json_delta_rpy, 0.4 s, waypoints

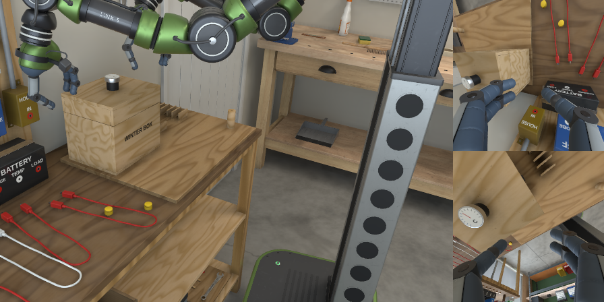R 581 131 294, -19 12 -97, -63 -78 3, 69, tips 0 -44 145, 12 43 147, -12 42 146. L 676 406 271, -2 -42 -91, 29 87 -41, 41, tips 0 30 145, 12 -29 146, -12 -28 146. Base. Camera 70 1191 642, 22 -86 -47, -96 -28 7

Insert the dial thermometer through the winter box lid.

{"done": true}
